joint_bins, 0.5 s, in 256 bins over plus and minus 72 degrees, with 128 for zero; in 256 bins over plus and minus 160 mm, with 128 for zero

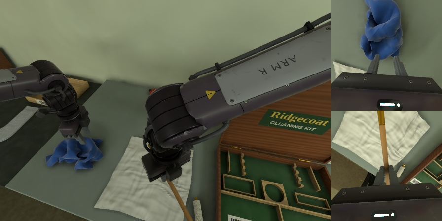R joints 125 12 -110 125 -60 21 -5, 315 0 172, 0 0 -100, 47 -88 0, 11. L joints 115 53 -129 97 -70 12 41, 494 324 102, 0 0 -100, 100 0 0, 36. Torso joints 759. Base. Head 0 46. Camera 137 3 621, 69 0 -72, 0 -100 0

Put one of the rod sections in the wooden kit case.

128 127 128 127 128 128 128 18 128 128 128 128 128 128 128 84 128 116 4 129 128 128
